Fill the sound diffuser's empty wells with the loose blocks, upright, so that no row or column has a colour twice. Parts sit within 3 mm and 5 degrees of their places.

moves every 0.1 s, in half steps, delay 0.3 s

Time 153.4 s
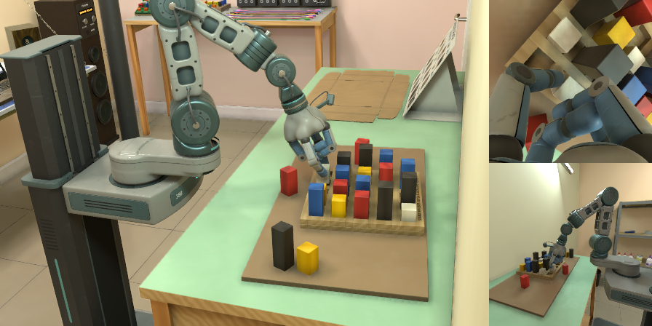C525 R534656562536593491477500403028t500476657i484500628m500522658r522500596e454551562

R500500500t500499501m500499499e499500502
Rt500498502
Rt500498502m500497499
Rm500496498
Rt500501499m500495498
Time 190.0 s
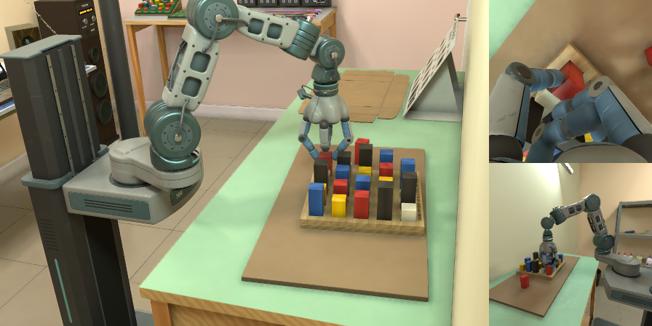C525 R537652574500600500597500477028t500475658i484500628m500522658r522500596e475557553

Rt500494500m500508500
Rt500490500m500507499
Rt500487499
R500500500498500501500t500496500m500505500
Rt500504500m500502500
Rm500500501
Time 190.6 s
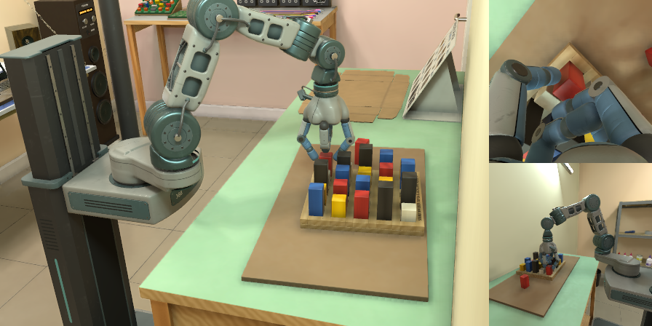C525 R537653574500600500597500477040t500468658i484500628m500527657r522500596e475558553

Rt500505500
hold
hold
Rt500501500
hold
hold
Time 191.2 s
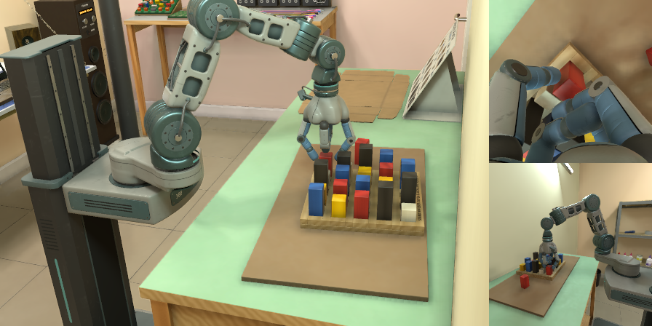C525 R537653574500600499597500477038t500471657i484500628m500529658r522500596e475558554

R502478501502500499500
R509458510502502499500
R538464535502510499500
R567484561500516500500
R584500577498518501500e575538555
R582506578500518500500
R575506569500518500500
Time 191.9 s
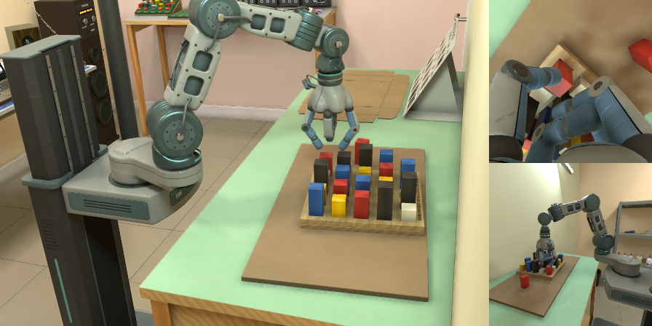C525 R542646579500600501596500472038t500472657i484500628m500529658r522500596e476558555

R566508561499516498500
R547508546499512498500
R529506527501508498500
R516504510
hold
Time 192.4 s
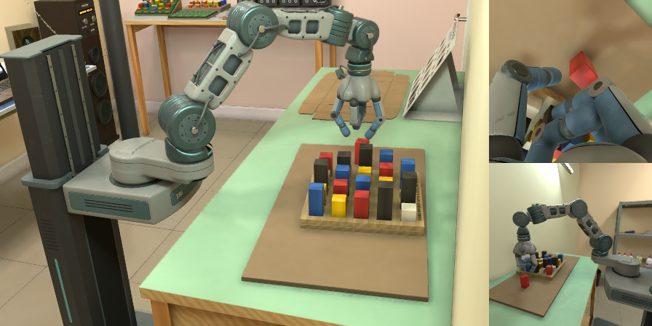C525 R562648597499600500591501458038t500472657i484500628m500529658r522500596e495568570

hold
hold
R500516500
R500532500
R500534500
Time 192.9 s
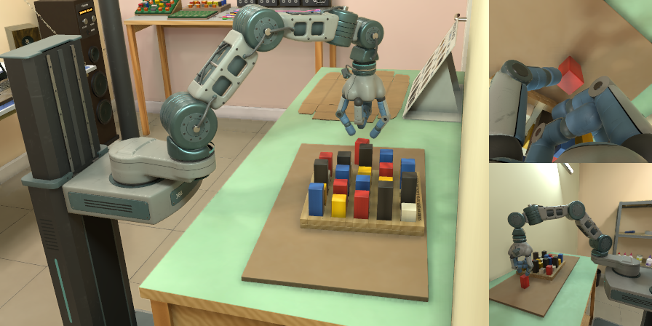C525 R565648600500600500590500456038t500472657i484500628m500529658r522500596e499570573

R500524500
R498514499
hold
hold
hold
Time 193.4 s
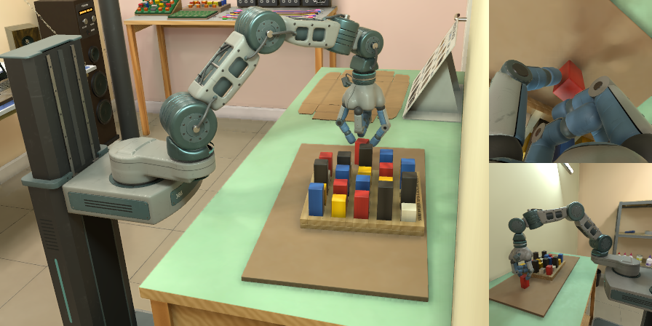C525 R565655600500600500590500456038t500472657i484500628m500529658r522500596e500572573

Rt500504500m500493500
hold
hold
hold
Rt500502500m500497499
Rt500503500m500496498
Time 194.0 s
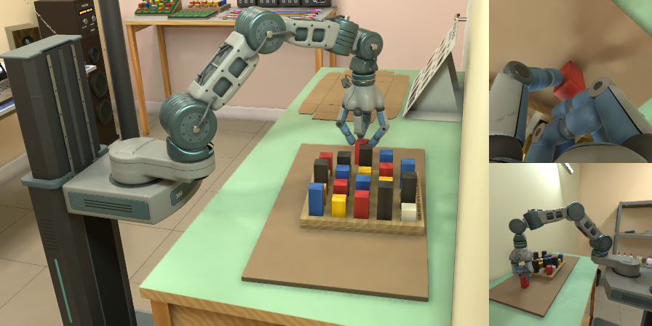C525 R565655600500600500590500456031t500474657i484500628m500525658r522500596e500572573

Rt500504499m500495497
Rt500504499m500494497
Rm500493496
Rt500504498m500492497
hold
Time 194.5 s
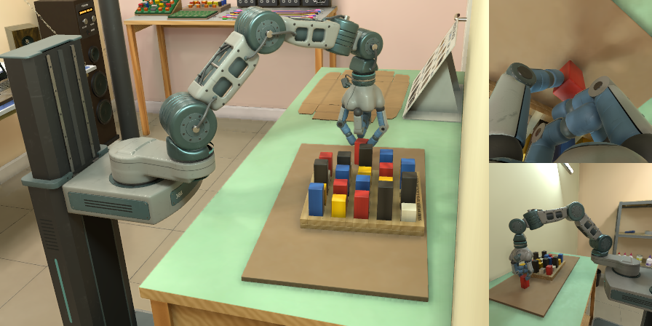C525 R565655600500600500590500456028t500476658i484500628m500523657r522500596e500572573

hold
R502476499
R503450495
R504424484500498500500
R506408471
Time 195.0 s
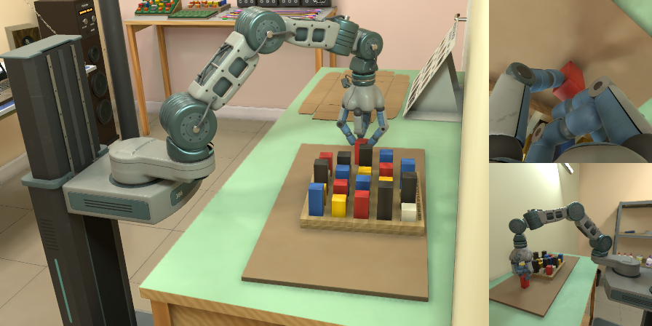C525 R564655600500600500590500456028t500476658i484500628m500522657r522500596e500572573

R513410452498496501500
R516422435498492501500
R521440418500490500500
R524456405500490500500e514512456
R524474399501490502500e520520454
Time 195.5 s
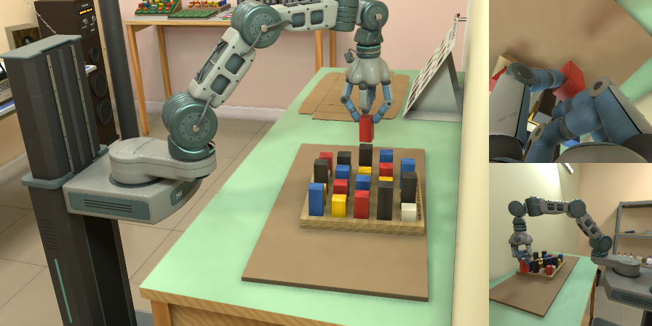C525 R567632590500600500591500459028t500476658i484500628m500522657r522500596e498567569

R525486396501490502500e524526453
R525494396500490500500e526526455
R525498396500488500500e526530455
R527506396500488500500
R526518400500490500500
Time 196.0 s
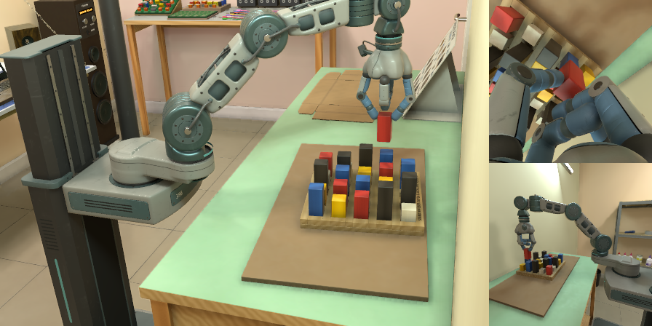C525 R573625567500600500594500467028t500476658i484500628m500522657r522500596e501571560

R521544416500492500500
R516568435498492499500
R510582464e498498486
R502580487e494486500
R499562502e495488504
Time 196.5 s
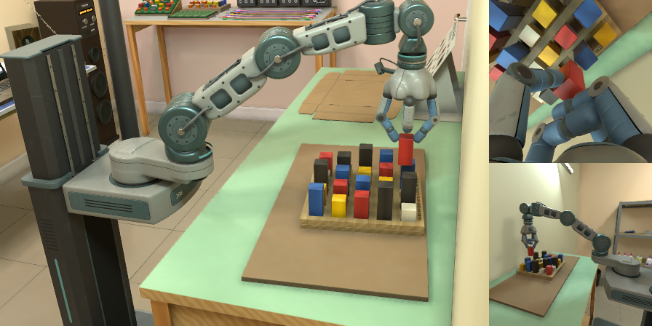C525 R579632542499600501597501476028t500476658i484500628m500522657r522500596e509579550

R499538502e499496502
R500518500e499498502
Re498500501
hold
R499498498
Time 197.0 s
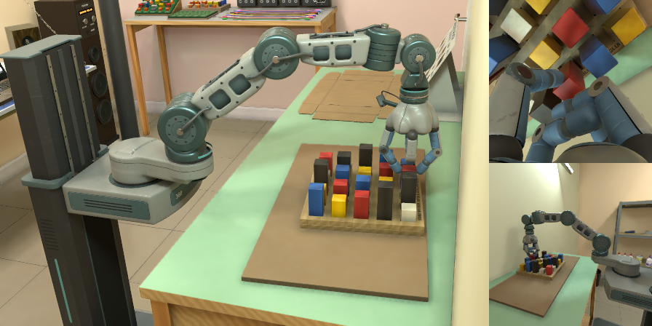C525 R580648538500600500597500477028t500476658i484500628m500522657r522500596e508579547

hold
R500504500
R498508499499498502500
R499510498
R501512502
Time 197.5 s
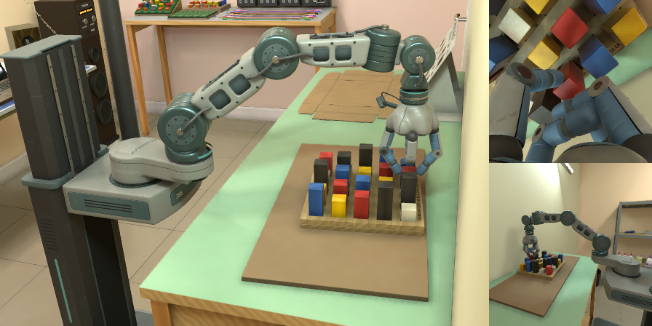C525 R580648539500600499597500477028t500476658i484500628m500522657r522500596e508579547

R500514500
R499516498t500500501m500500501
R499500498
R499498496
hold
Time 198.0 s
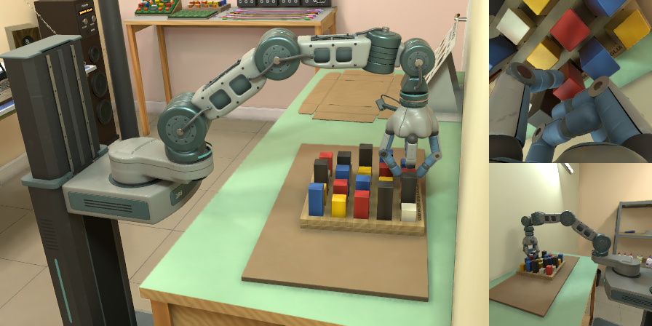C525 R580650539500600499598500478027t500476657i484500628m500522657r522500596e509580548

Rt500502498m500498499
Rt500503497m500496498
hold
Rt500505500m500498499
Rt500508501m500498499
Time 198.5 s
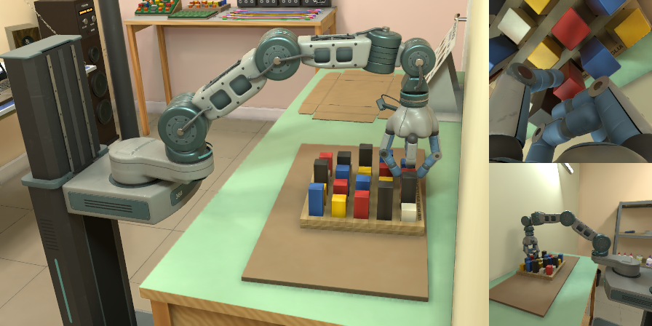C525 R580649539499600499598501478029t500475658i484500628m500523658r522500596e509580548

Rt500510501m500497498
Rt500510499m500495497
Rt500508497m500492496
Rt500505495m500487495
hold
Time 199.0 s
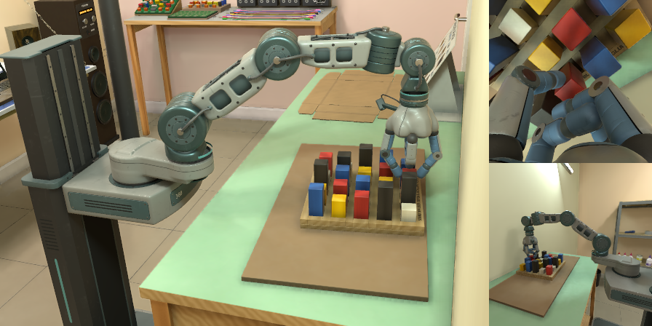C525 R579649539499600499598501478028t500479659i484500628m500526658r522500596e509580548

hold
hold
hold
R500494500
R500490500
R500492500
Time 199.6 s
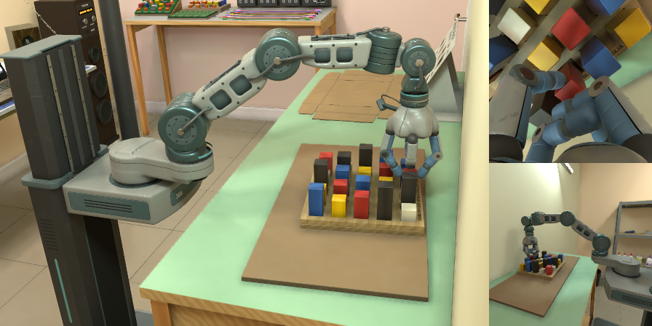C525 R580649539499600499598501478027t500479657i484500628m500525658r522500596e509580548

hold
hold
R499500498502500499500
R498500499504502493500
R494502500507502488500
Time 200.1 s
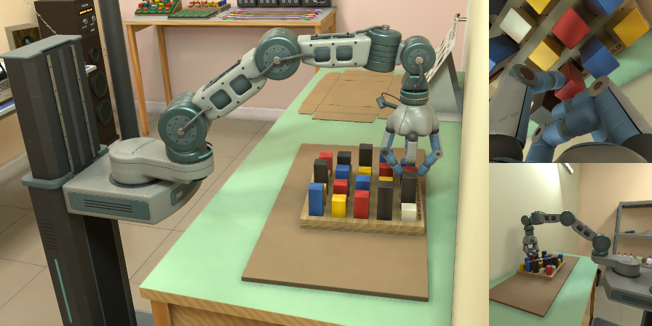C525 R580648539499600499597501478027t500479657i484500628m500525658r522500596e509580548

R492502502507502489500
R497504503505500496500
R501508502
R500512500
R499512498
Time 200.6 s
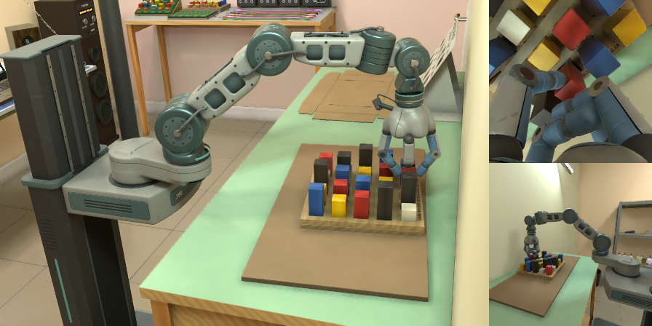C525 R579648539505600502597495476027t500479657i484500628m500525658r522500596e504576545

R500512500
R500510500
R500510500
hold
hold
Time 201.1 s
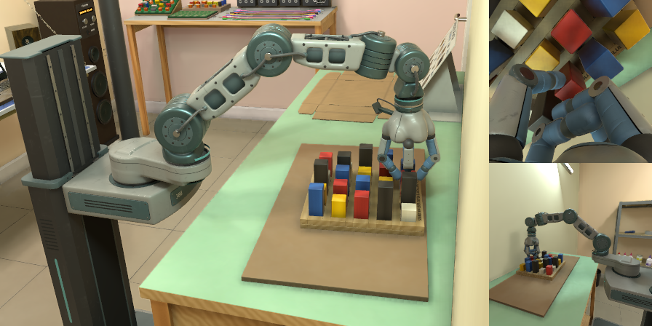C525 R579651539505600503597496477027t500479657i484500628m500525658r522500596e505576544

hold
Rt500494500m500500501
Rt500490500m500500501
Rt500488499m500500499
Rt500494500m500500499
Rt500500501
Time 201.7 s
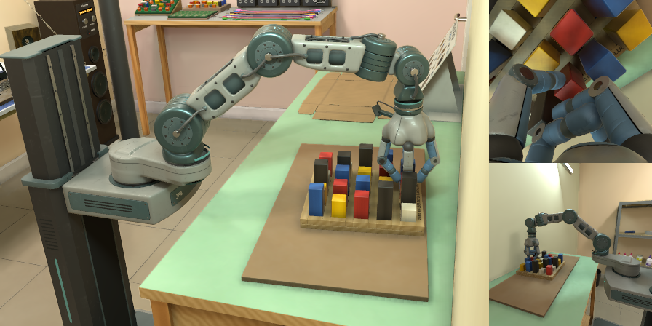C525 R579653539505600503597496477028t500478657i484500628m500525658r522500596e505577544

Rt500505502
Rt500509502
Rt500509502
Rt500504500
Rt500500499m500499500
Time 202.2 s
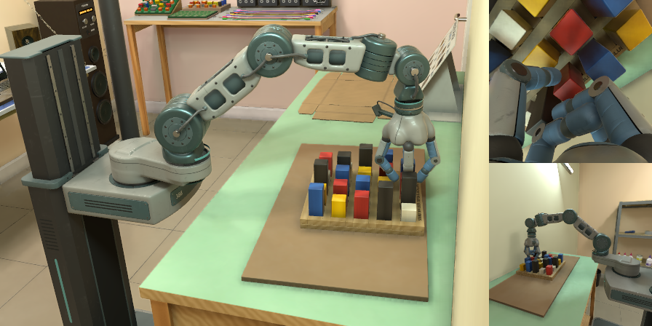C525 R579653539505600503597496477034t500472657i484500628m500525658r522500596e505577544

Rt500495496m500497500
Rt500491497m500495500
R500496500t500491497m500494500
R501476502501500504500t500497500m500495499
R496456499502498508500t500503501m500497499
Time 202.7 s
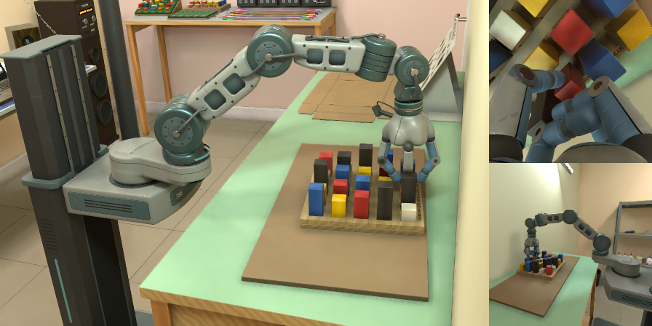C525 R579653539505600503597496477030t500476658i484500628m500526658r522500596e505577544

R486454494500492506500t500505502m500502499
R485474492m500505500
hold
Rm500504500
R500500500
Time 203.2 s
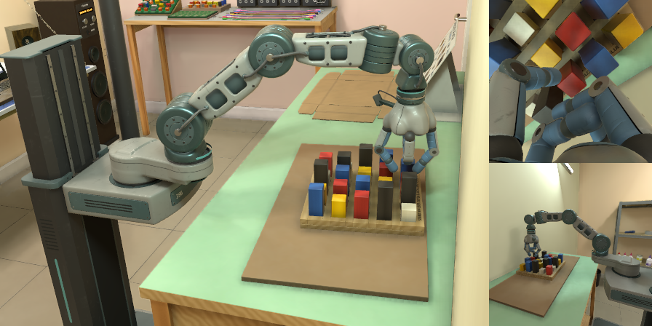C525 R578646539502600504598499479029t500472656i484500628m500521657r522500596e505576544

R488488495500496500500
R472474490500488500500
R449466484500478500500
R428468476498468501500
R414474472499462502500
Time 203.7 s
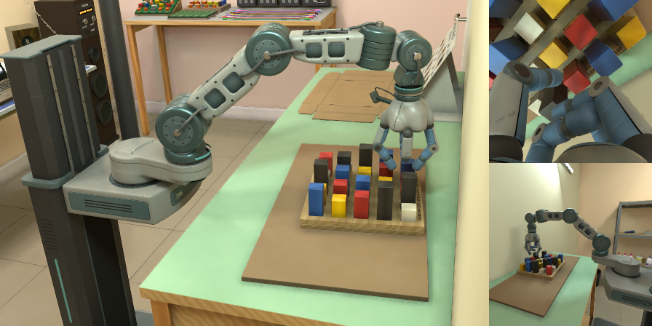C525 R576644538501600504598500481033t500474657i484500628m500526657r522500596e504575543

R410480473499462502500
R412482472500462500500
R412484472500462500500
R412484472499462502500
R414486472499462502500
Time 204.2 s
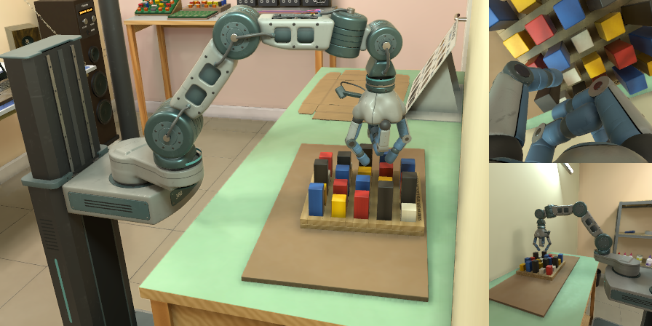C525 R555636531500600503599500513033t500474657i484500628m500526657r522500596e482561538

R414486472498462501500
R412486470498462501500
R412484472499462502500
R413486474501462502500
R412486472500462500500
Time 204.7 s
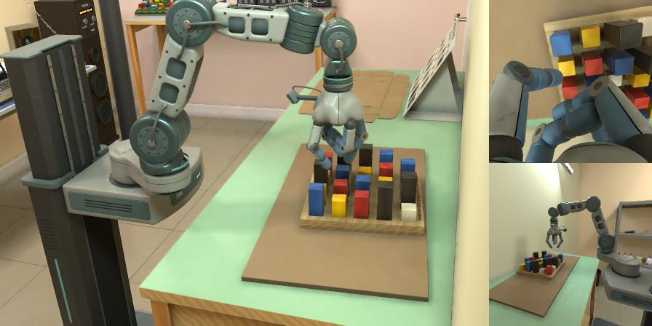C525 R532632523500600501589499546033t500474657i484500628m500526657r522500596e460554534

R412486472498462501500
R419486474498464501500
R429488478500466500500
R444490481501474502500
R463494488501484502500
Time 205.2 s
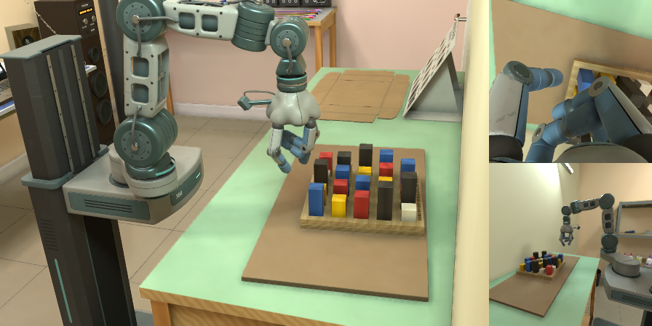C525 R511629517500600500570500571033t500474657i484500628m500526657r522500596e442551533

R482498495501492502500
hold
hold
hold
hold
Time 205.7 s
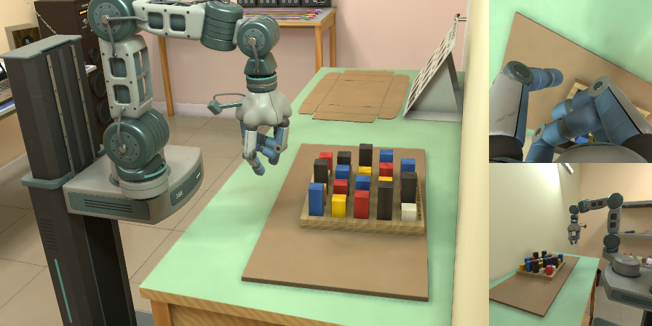C525 R498627513500600500554500584033t500474657i484500628m500526657r522500596e430551534

Rt500498500i505500506m500502500r498500515
Rt500486500i549500528m500514500r454500556
Rt500475500i564500528m500519500r429500560
Rt500468501i569500519m500528501r418500553
Rt500470502i549500507m500535501r432500522
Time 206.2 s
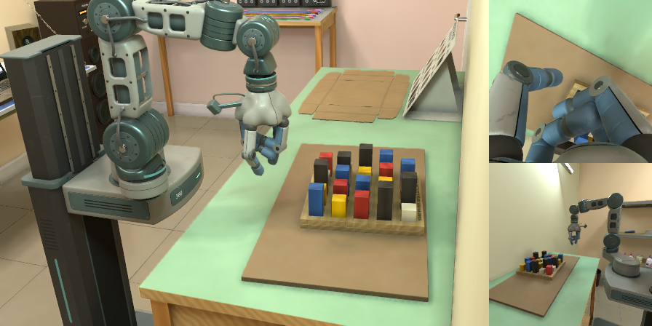C525 R498627513500600500554500584035t500473657i488500632m500527657r523500599e430551534

Rt500463500i544500502m500543500r447500506
Rt500469500i535500500m500537500r460500501
hold
Ri512500499m500511499
Rt500495499i508500499m500507498r492500498
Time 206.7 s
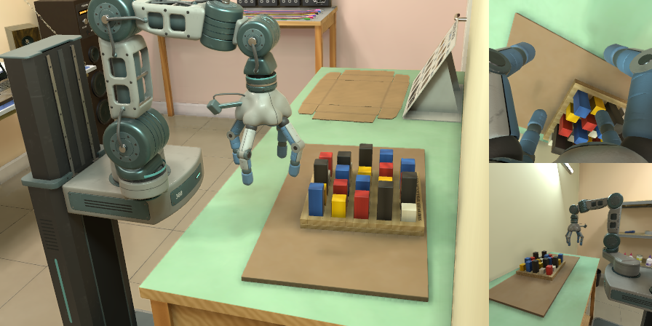C525 R498627513500600500554500584130t500424659i572500659m500573660r429500660e430551534

Rt500496499m500504499
Ri503500499
hold
hold
hold
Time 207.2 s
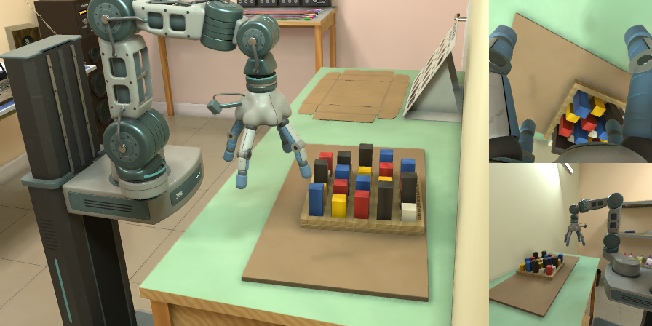C525 R498627513500600500554500584160t500407658i593500658m500593658r407500658e430551534

hold
hold
hold
hold
hold
